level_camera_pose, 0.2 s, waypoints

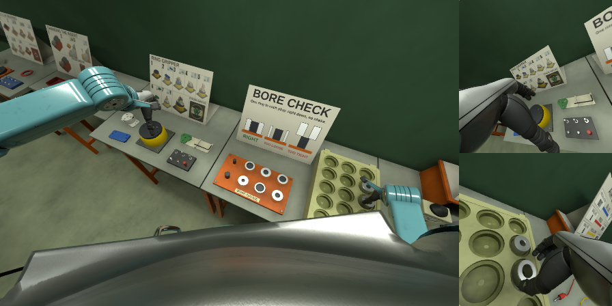R 582 663 201, 0 100 0, 92 0 40, 56, tips 15 11 125, 21 82 126, 4 82 126. L -258 415 401, 0 100 0, 11 0 -99, 96, tips 15 12 123, 21 -106 124, 4 -106 125. Base. Camera 1623, 0 85 53, 100 0 0
R645666300500600500592500540056t500500500i500500500m500500500 L436604350500600500511500401096t500500500i500500500m500500500 B500500500

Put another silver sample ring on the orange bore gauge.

Ri500501500m500501500 L435604350
